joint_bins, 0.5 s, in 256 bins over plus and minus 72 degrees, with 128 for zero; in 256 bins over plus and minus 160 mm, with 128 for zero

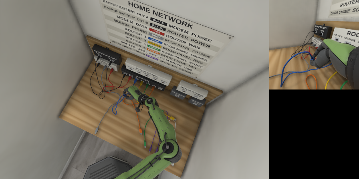R joints -27 101 87 25 124, 533 -445 937, 28 49 -82, 96 -6 28, 3, tips 15 34 124, 16 59 126, 7 45 62, -10 43 55. Torso joints 592. Base. Camera 205 -364 2063, 28 -13 -95, -43 -90 -1

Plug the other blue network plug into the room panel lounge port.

122 154 108 144 93 0 127 129 128 128 127 128 128 128 129 128 128 128 128 128 128 128
